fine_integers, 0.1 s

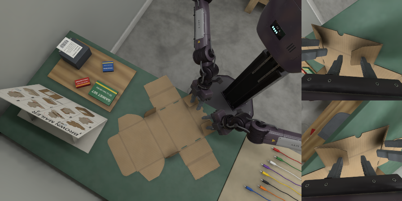R 386 2 850, 34 37 -87, 0 92 39, 46. L 385 110 851, 35 -37 -86, -1 92 -39, 46. Base. Camera 776 180 1974, -16 -25 -95, -89 46 3
38559,191,85046,950,27430,5589,4557,38534,11004,85145,-1087,27396,-5567,4566,0,0,0

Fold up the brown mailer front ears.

38860,-2468,87168,654,27737,3858,4559,38012,12910,86885,-794,27276,-3769,4565,-4,-6,2
